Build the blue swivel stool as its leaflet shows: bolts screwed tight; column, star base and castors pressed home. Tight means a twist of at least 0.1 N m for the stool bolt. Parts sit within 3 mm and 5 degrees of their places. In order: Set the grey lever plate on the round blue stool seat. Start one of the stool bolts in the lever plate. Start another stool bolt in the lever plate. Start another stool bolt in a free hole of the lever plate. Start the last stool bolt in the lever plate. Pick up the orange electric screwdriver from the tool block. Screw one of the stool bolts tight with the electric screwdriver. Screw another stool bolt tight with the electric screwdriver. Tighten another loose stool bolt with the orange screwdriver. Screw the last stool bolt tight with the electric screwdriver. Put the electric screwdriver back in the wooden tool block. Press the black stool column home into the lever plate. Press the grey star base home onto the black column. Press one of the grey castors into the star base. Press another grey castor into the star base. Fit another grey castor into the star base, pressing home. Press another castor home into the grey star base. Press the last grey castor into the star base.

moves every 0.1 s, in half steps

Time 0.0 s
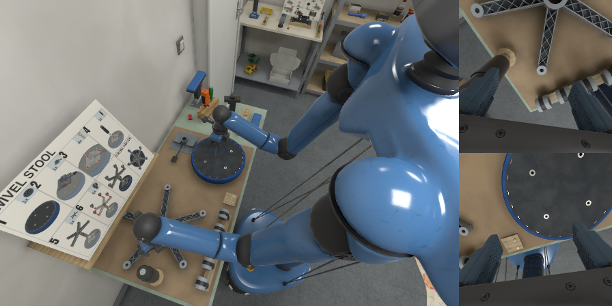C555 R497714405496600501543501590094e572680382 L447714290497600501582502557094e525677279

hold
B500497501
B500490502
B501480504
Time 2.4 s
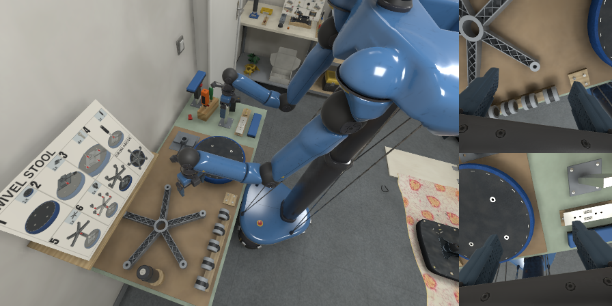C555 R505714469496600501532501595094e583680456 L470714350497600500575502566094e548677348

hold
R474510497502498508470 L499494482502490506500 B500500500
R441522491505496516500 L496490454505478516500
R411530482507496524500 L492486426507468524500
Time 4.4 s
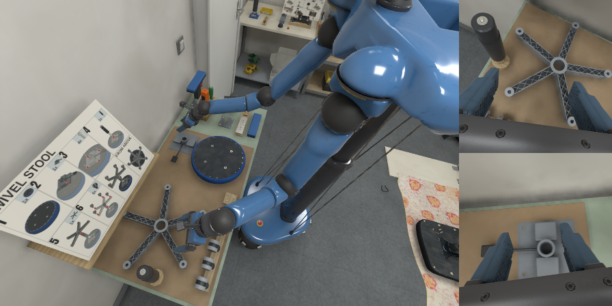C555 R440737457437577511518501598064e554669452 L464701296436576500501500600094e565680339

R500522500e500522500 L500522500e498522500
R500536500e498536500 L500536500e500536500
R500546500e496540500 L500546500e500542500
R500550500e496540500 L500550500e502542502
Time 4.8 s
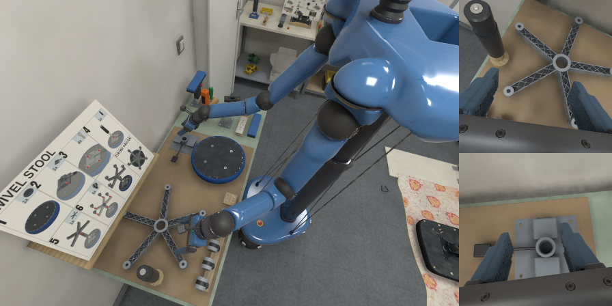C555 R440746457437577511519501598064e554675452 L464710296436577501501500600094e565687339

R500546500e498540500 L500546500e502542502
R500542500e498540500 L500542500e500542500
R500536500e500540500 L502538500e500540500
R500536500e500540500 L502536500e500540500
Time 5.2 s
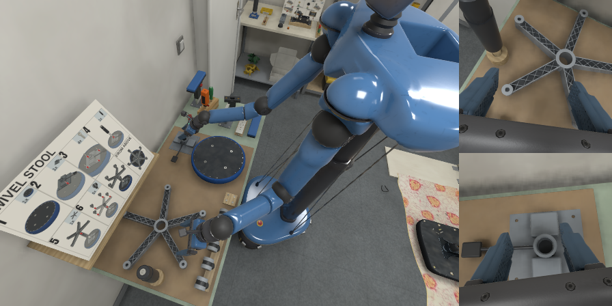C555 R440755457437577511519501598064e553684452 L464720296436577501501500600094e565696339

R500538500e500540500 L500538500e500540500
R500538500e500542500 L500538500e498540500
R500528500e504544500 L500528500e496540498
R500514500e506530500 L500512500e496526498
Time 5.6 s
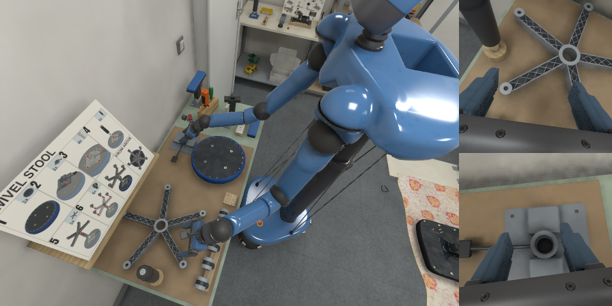C555 R440762457437577511518500598064e554693452 L464727296436577501501500600094e565705339

hold
hold
hold
hold
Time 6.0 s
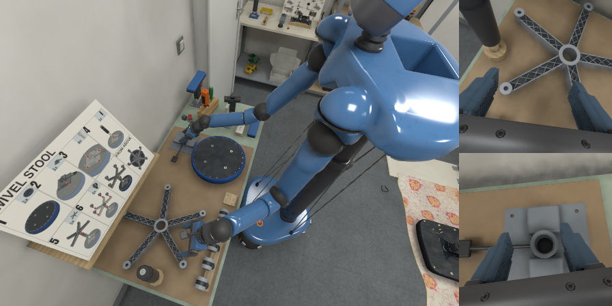C555 R440762457437577511518501598064e554694452 L464727296436576500501500600094e565706339

R500518508
R501534516502500500500
R499538514
R496530506
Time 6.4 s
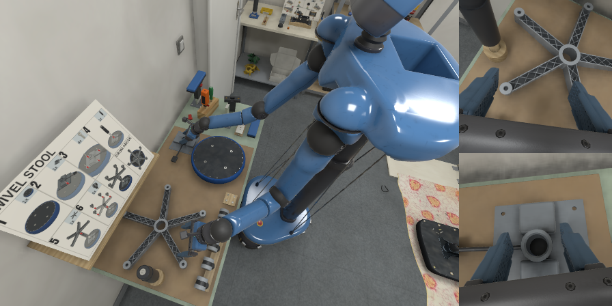C555 R440769460437577512519500598064e551693453 L464727296436577500501500600094e565706339

R498518500
hold
hold
R502500500500500500460
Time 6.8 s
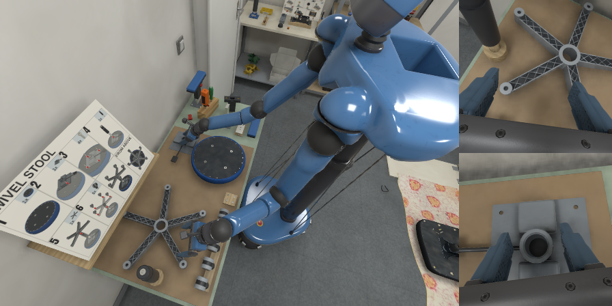C555 R440770460437577512518500598064e549691453 L464727296436576501501500600094e565706339

R500500500500500500460
R500500500500500500460
hold
hold
R500500500500500500460
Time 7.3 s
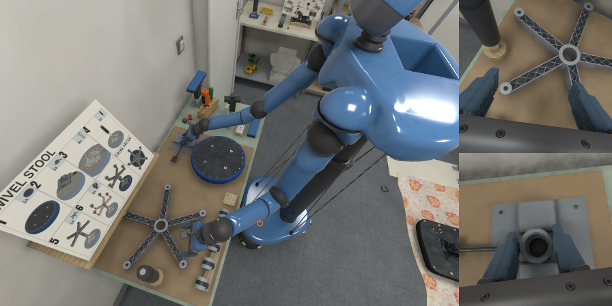C555 R439770460437577512518500598041e549691453 L464727296436577501501500600094e565706339

R500500502500500500460
hold
hold
hold
R500476500
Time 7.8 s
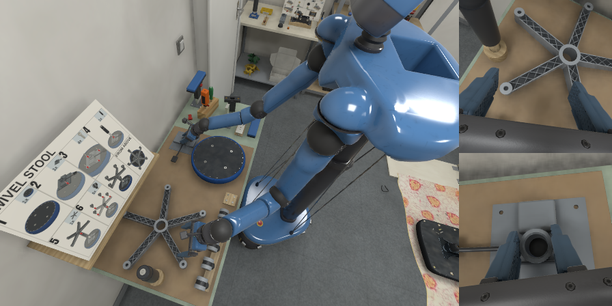C555 R439770460437577512518500598041e549691453 L464727296436576501501500600094e565706339

R500450500
R496420498
R502406498
R514410491
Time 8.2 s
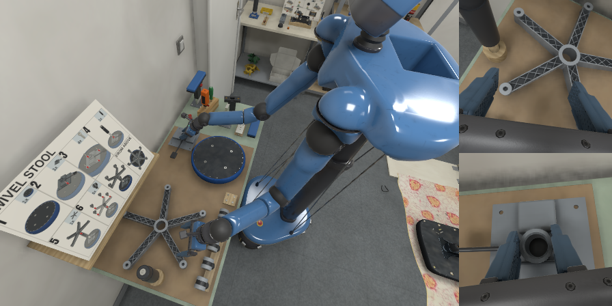C555 R440758460438577512519499598041e555695453 L464727296436577500501500600094e565706339

R531424480
R554454467 L502500500
R574482458
R586496454
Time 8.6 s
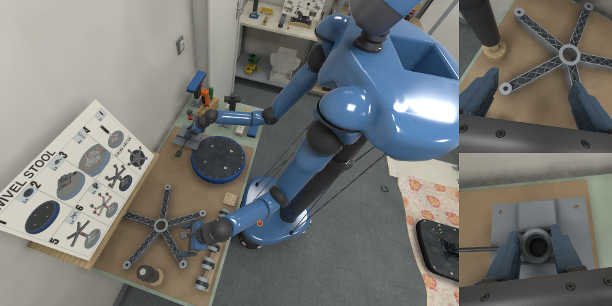C555 R449749455438577512518499598041e568702451 L464727296436577500501500600094e565706339

R588496454
R586496454
R586498454
R586498454
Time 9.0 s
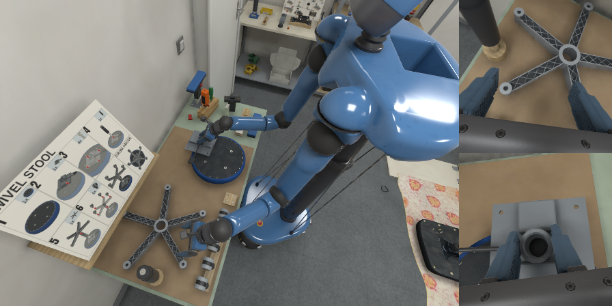C555 R468750445437577512519499598041e586706450 L464727296436577501501500600094e565706339

R588498452
R588498452
R586498452
R586498454
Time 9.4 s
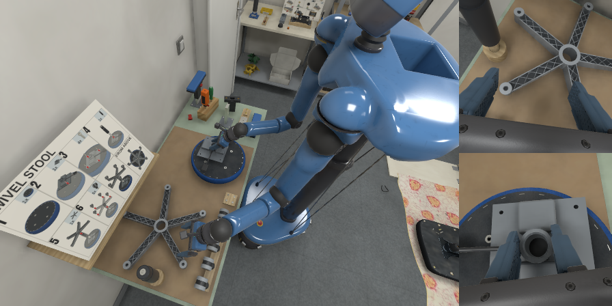C555 R490751434437577513519499598041e602707453 L464727296436577500501500600094e565706339

R582498456
R566498463
R547496474
R523494487
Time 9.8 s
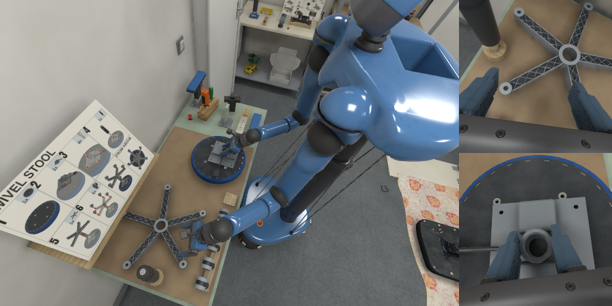C555 R505752427437577513519499598041e611707459 L464727296436577500501500600094e565706339

R506494494
hold
hold
hold
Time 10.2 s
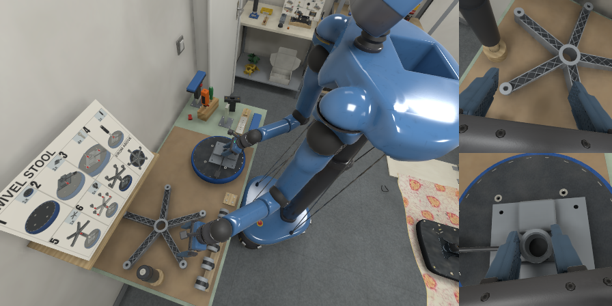C555 R505752426437577512518499598041e611707459 L464727296436577500501500600094e565706339

hold
hold
R502492498
hold
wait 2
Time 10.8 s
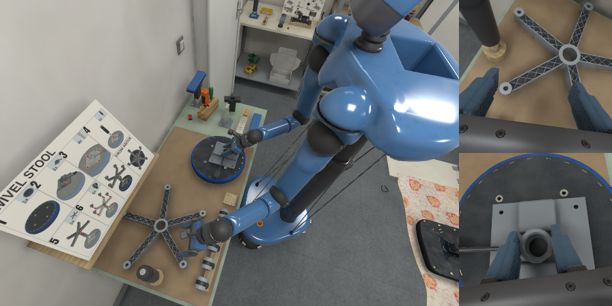C555 R505751426437577512518499598041e611707459 L464727296436577500501500600094e565706339

R486500499
R470504498
R462504498
R464506498
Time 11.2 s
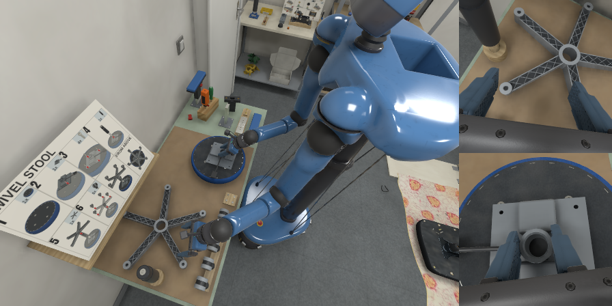C555 R501753425437577512519499598041e607707456 L464727296436577500501500600094e565706339

R476506499
R488504501
R496500500
hold
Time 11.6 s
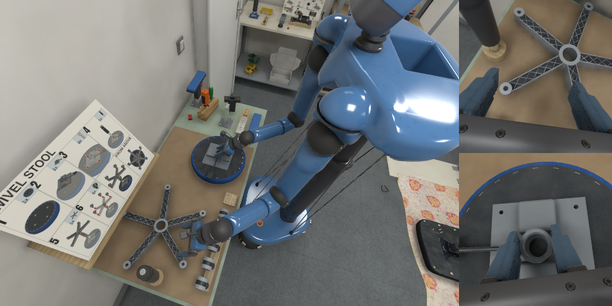C555 R495755425437577512518499598041e604707454 L464727296436577500501500600094e565706339

hold
hold
R502498498
R500504498498500500519
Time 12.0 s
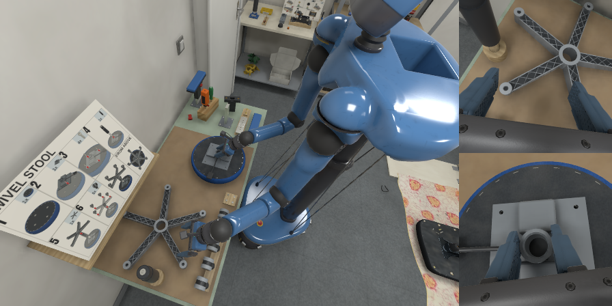C555 R495755425437577512518500598041e604707454 L464727296436577500501500600094e565706339

hold
R502500500
hold
hold
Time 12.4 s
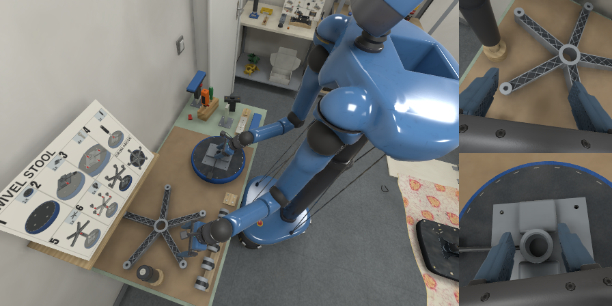C555 R495755425437577512518500598060e603707454 L464727296436576500501500600094e565706339

hold
R502496500
R502478500
R502458496498502498463
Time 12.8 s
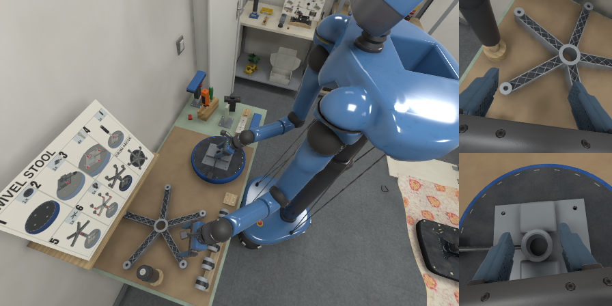C555 R496752425437577512519501598060e604707454 L464727296436577501501500600094e565706339

R509456476482520491500
R516466451463540482500
R524488425451554476500
R529508404447560473500
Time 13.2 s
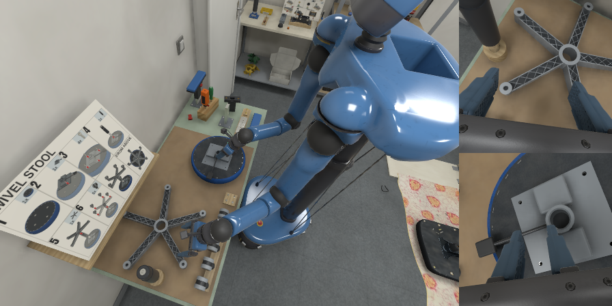C555 R499747415449586507544520588032e597707451 L464727296436576500501500600094e565706339

R533524394446562469500
R533532390448564469500
R533536390450566466500
R533538390452566466500
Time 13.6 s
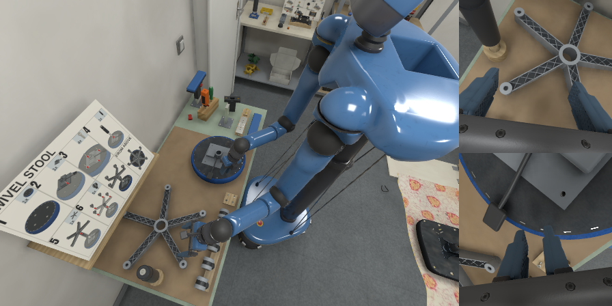C555 R507754389472595489587530538023e588706444 L464727296436577500501500600094e565706339

R531540394456568464500
R529540400458568462500
R524538417464564464500
R519536439470556469500
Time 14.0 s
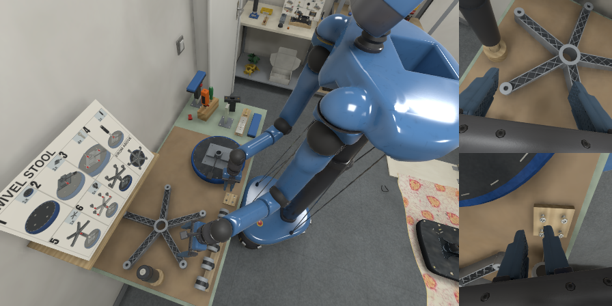C555 R512762369488595471599508486023e582704437 L464727296436577500501500600094e565706339

R510534465481536479500
R505532488492516490500
R502520498
hold
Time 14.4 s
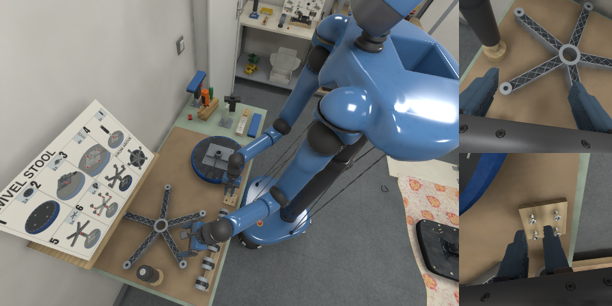C555 R514768366491594467596500474023e580703436 L464727296436577500501500600094e565706339

R500500500500500500500
hold
R498502500
R498512500
R498522500500502500500
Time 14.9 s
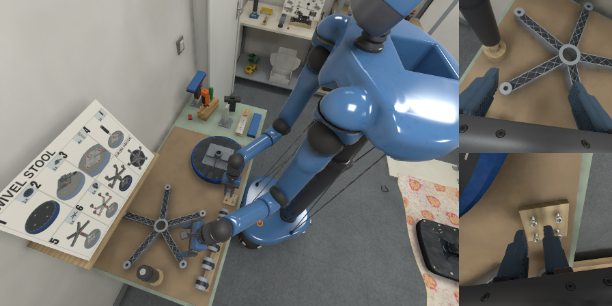C555 R513770366491594467596500473023e580703436 L464727296436576501501500600094e565706339

R498524500
R498520500
R500510500
hold
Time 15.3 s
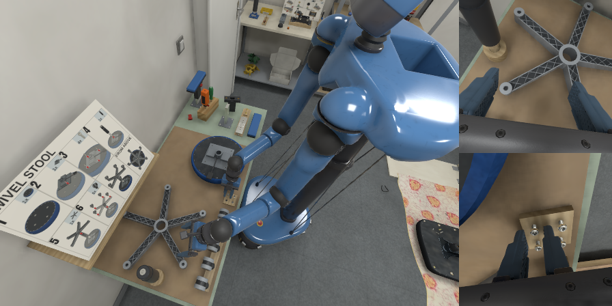C555 R513773366491594467596500473023e579703435 L464727296436577501501500600094e565706339

hold
R500500500500500500477
R500500500
hold
hold
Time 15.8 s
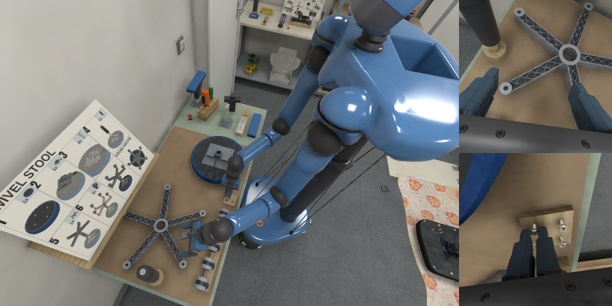C555 R513773365490594467596500473010e579703435 L464727296436576501501500600094e565706339

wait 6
R500502502
hold
hold
R498480502
R496458506500504498500
